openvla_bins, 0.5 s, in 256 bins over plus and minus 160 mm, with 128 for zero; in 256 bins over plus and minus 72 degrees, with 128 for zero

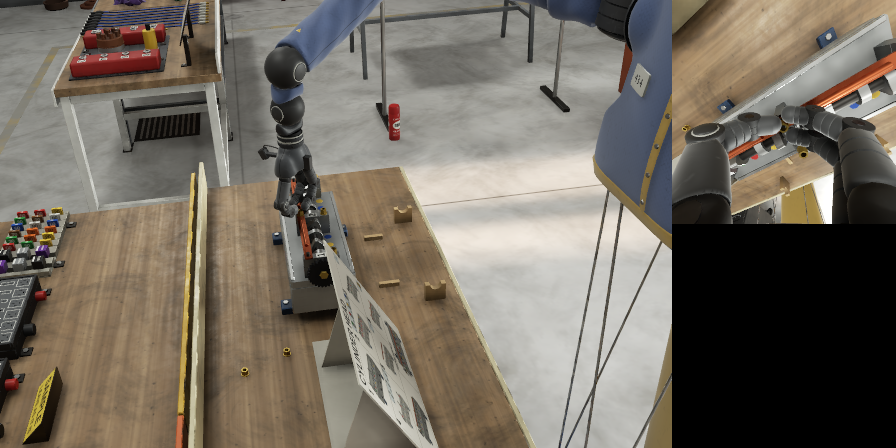R -93 -33 1788, 5 85 53, 47 -49 74, 2, tips 0 -15 158, 15 6 157, -15 13 160. Base. Camera 1081, -5 -85 -52

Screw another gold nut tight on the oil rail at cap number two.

133 126 130 132 203 175 0 128 128 128 128 128 128 128 128 128 128 128 128
